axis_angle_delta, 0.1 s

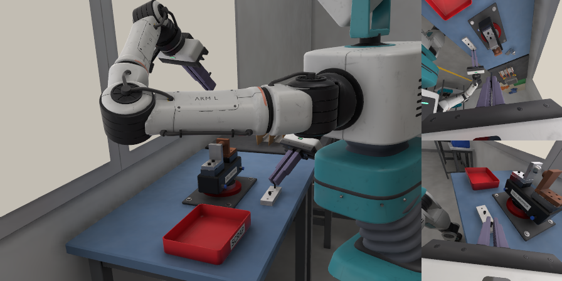R 375 -56 902, 8 82 -57, 100 -10 0, 8. L 443 132 1213, 14 -73 -67, 99 12 8, 4. Base. Camera -344 812 1355, 73 -63 -27, -66 -75 -6

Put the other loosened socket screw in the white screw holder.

right position: 0.0 0.0 -0.2; gripper: 0.0
left gripper: 0.0
base: 0.0 0.0 0.0
